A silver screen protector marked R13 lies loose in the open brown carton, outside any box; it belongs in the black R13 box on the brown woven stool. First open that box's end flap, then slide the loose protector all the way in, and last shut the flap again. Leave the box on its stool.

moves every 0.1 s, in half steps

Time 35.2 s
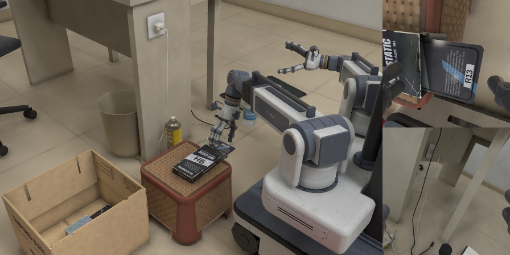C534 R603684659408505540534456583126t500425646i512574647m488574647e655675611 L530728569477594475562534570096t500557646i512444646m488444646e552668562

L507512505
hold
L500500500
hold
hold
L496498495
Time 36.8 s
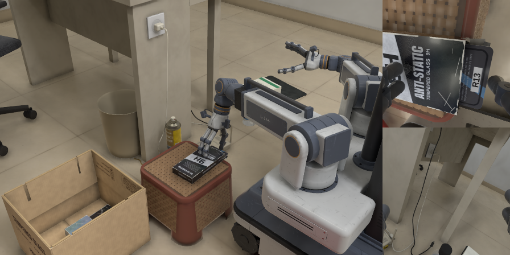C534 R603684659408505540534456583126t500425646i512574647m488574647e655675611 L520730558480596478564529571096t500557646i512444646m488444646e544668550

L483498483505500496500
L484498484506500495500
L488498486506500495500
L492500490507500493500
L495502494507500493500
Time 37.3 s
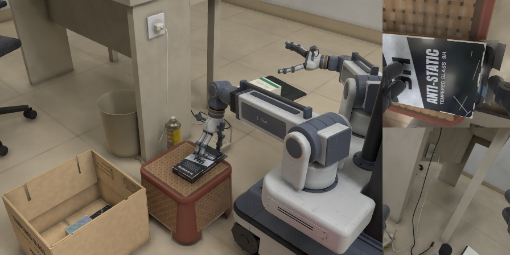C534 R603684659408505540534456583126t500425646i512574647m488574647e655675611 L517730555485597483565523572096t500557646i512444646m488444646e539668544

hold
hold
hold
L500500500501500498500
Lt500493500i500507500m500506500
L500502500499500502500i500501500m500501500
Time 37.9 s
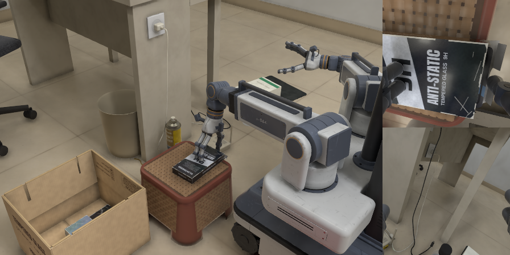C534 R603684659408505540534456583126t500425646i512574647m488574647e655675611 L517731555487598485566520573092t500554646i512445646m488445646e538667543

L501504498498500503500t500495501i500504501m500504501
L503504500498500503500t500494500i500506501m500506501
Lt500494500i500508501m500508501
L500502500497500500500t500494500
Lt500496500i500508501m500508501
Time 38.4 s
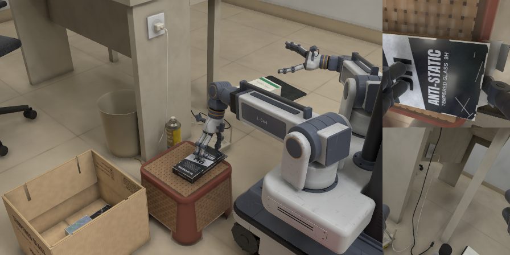C534 R603684659408505540534456583126t500425646i512574647m488574647e655675611 L517731555484597481565525572081t500545646i512447647m488448647e539668545

L502502501500500500500t500497500i500508500m500507500
L502500501500500500500t500497500m500507500
L500502500499500502500i500508500m500507500
L500502500t500496499i500508500m500507500
Lt500496499m500507500
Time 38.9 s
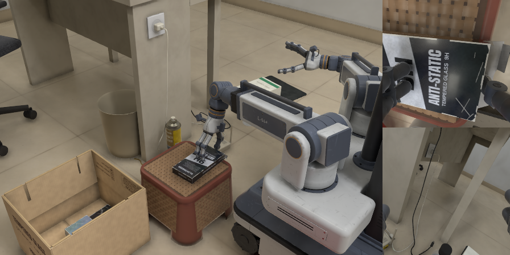C534 R603684659408505540534456583126t500425646i512574647m488574647e655675611 L517731555482596480565527571073t500542646i512452646m488452647e540669546

Lt500493499i500510500m500510500
hold
Lt500496500i500508500m500508500
L502500501500500500500t500497500i500506500m500506500
L503498502499500502500t500504501i500500501m500500501
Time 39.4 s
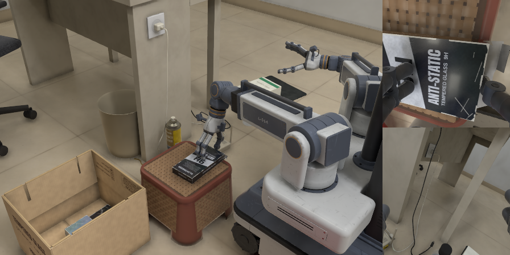C534 R603684659408505540534456583126t500425646i512574647m488574647e655675611 L517731555481596479564528571067t500540645i512456646m488456646e540669546

L505494506495500504500t500513501i500491501m500491501
L508488510493500507500t500518500i500486500m500486500
L505486518491500509500
L502490526493500507500t500508499
L500498532494500505500
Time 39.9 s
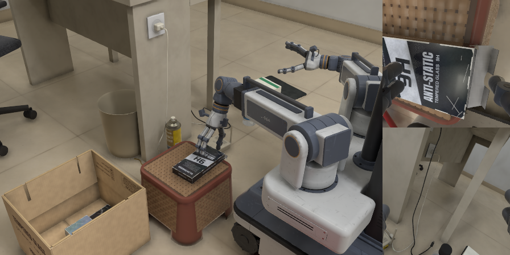C534 R603684659408505540534456583126t500425646i512574647m488574647e655675611 L518729559475593473562537569098t500558646i512443647m488443647e543668553

L498506530494500505500
L497514522494500505500
L493516510494500505500
L492512497495500504500
L491502491499500502500
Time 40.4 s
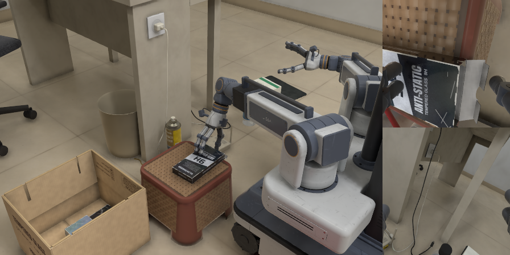C534 R603684659408505540534456583126t500425646i512574647m488574647e655675611 L517732563472590468561543567099t500559645i512443647m488442647e544673560

L491494489505500496500
L491488491511500491500
L493486493512500489500
L495486494512500489500
L495486494510500492500
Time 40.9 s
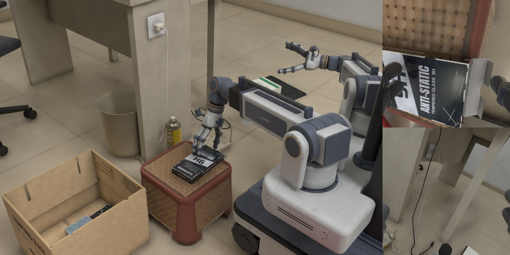C534 R603684659408505540534456583126t500425646i512574647m488574647e655675611 L515730561479595476564532570099t500559645i512443647m488442647e539669554

L493486493506500495500
L494488491
L494490491
L493490493
L493490493
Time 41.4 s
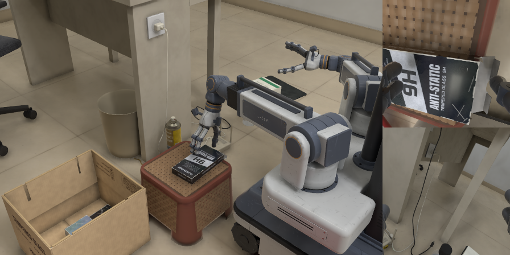C534 R603684659408505540534456583126t500425646i512574647m488574647e655675611 L513727559480596478564530571099t500559645i512443647m488442647e537666551

L495490494
L500492500501500498500
L505496506504500498500
L510506510505500496500
L512514511505500496500
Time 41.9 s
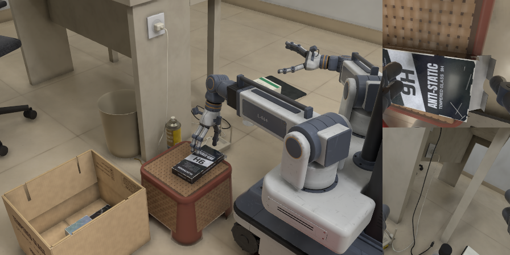C534 R603684659408505540534456583126t500425646i512574647m488574647e655675611 L514727560482596480565527571099t500559645i512443647m488442647e537665550

L507518507506500495500
L502516504507500493500
L498512499507500493500
L500508497506500495500
hold
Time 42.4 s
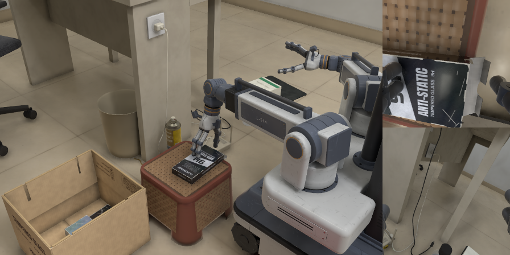C534 R603684659408505540534456583126t500425646i512574647m488574647e655675611 L515731561487598485566520573100t500559645i512442646m488442646e535668549

hold
L500504503498498503500t500503500i500497500m500497500
L502508504493498507500i500496500m500496500
L502512504489498509500
L502512501486500512500i500497500
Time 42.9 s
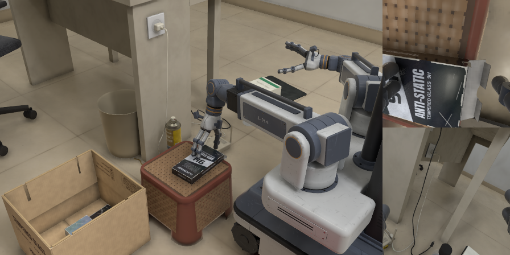C534 R603684659408505540534456583126t500425646i512574647m488574647e655675611 L515732561483597480564526572106t500562645i512439646m488439646e537670552

L502512501485500514500
L501512498484500513500
L500510500488500511500i500500501
L500506500491500509500i500501501
L500504500495500504500i500502501m500501501
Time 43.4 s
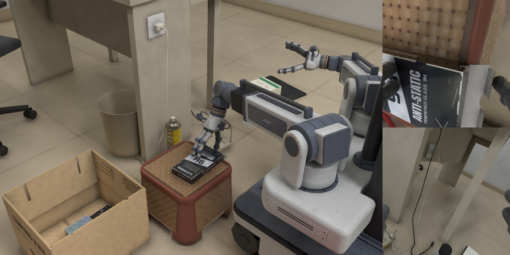C534 R603684659408505540534456583126t500425646i512574647m488574647e655675611 L515735561472590468560543568108t500562645i512437647m488437646e542674558

hold
Li500503500
hold
Lt500496500i500504500m500504500
L500498497i500505500
L498496496504500498500t500496500i500506500m500505500
L496494495506500495500m500505500
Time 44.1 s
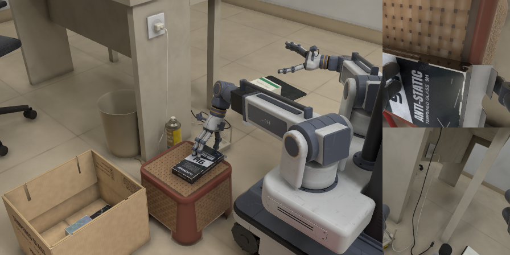C534 R603684659408505540534456583126t500425646i512574647m488574647e655675611 L515735561472591468560542568101t500558645i512440646m488440646e542675558

L496492495509500491500t500499501i500503501m500503501
L497490498510500492500t500495501i500505501m500505501
L498492499511500491500t500491501i500507501m500507501
L498492499511500491500i500507501
L498492499511500491500t500491501i500508501m500508501
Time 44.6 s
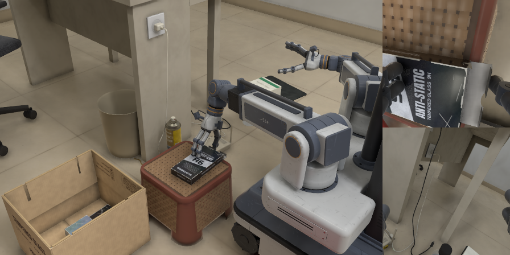C534 R603684659408505540534456583126t500425646i512574647m488574647e655675611 L514733560479595476563532571094t500555646i512444647m488444647e539671554

hold
Lt500495500i500507500
Lm500506500
Lt500500499i500504500m500505500
Lt500503500i500502501m500503500
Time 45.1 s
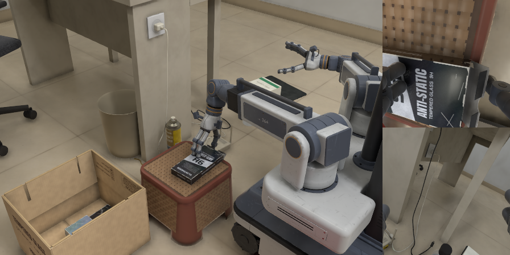C534 R603684659408505540534456583126t500425646i512574647m488574647e655675611 L514732560480595478563530572086t500549646i512446647m488446647e538670552

Lt500502500i500504500m500504500
L500498497506500495500t500497500i500507500m500507500
L496494495512500489500t500491499i500511500m500511500
L496494495512500489500t500491499i500511500m500511500
L500498497507500493500t500492500i500511501m500511501
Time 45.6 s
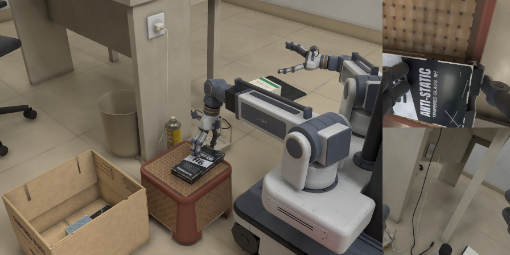C534 R603684659408505540534456583126t500425646i512574647m488574647e655675611 L513731559485597483564523573076t500544645i512451646m488450646e535668549

Lt500494500
Li500510500m500510500
L500500500500500500500t500495499
Lt500492499i500513500m500513500
L500500500t500491499i500512500m500512500
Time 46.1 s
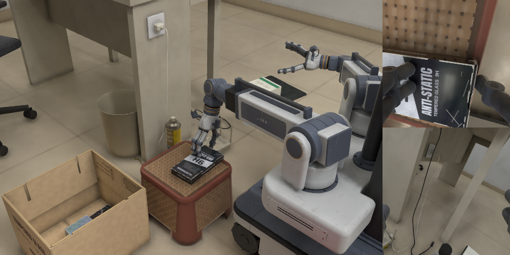C534 R603684659408505540534456583126t500425646i512574647m488574647e655675611 L513730559484597482564524573065t500539645i512457646m488457646e535668549

Lt500490498i500512499m500512499
Lt500490499i500512499m500512499
L500500500t500493499i500508499m500508499
L502492501t500506502i500495502m500495502
L505474503t500520501i500480501m500480501
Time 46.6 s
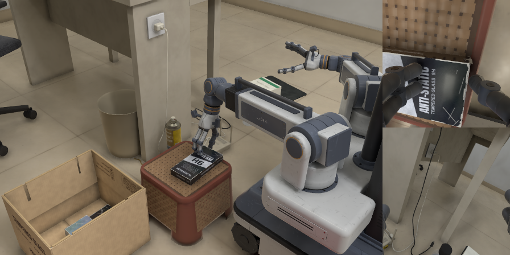C534 R603684659408505540534456583126t500425646i512574647m488574647e655675611 L514729560485597482564523573058t500537646i512463647m488462647e535667549

L509450509t500527500i500472500m500472500
L514428515t500523499
L516412519
L518406520
L518408523
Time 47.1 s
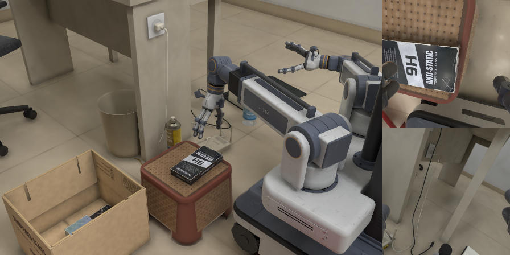C534 R603684659408505540534456583126t500425646i512574647m488574647e655675611 L517711563485597483564523573109t500564646i512438646m488437646e538652552

L516420519i500499500
L512442514
L507464507
L503484502
hold
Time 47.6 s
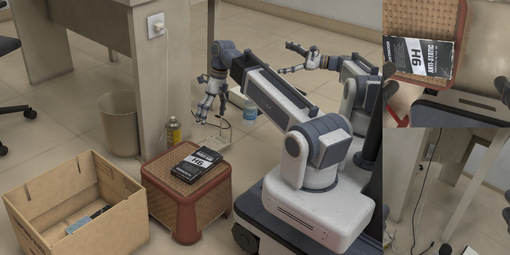C534 R603684659408505540534456583126t500425646i512574647m488574647e655675611 L520698567485597483564523573110t500564646i512437646m488437646e540642555

hold
hold
hold
L500498500
hold
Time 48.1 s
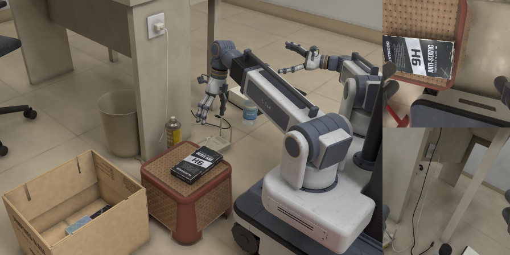C534 R603684659408505540534456583126t500425646i512574647m488574647e655675611 L520698567485597483564523573110t500564646i512437646m488437646e540642555

hold
hold
hold
hold
hold
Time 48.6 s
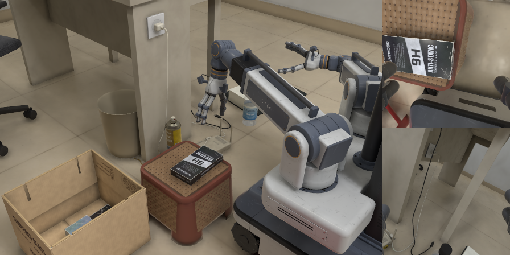C534 R603684659408505540534456583126t500425646i512574647m488574647e655675611 L520698567485597483564523573110t500564646i512437646m488437646e540642555

done
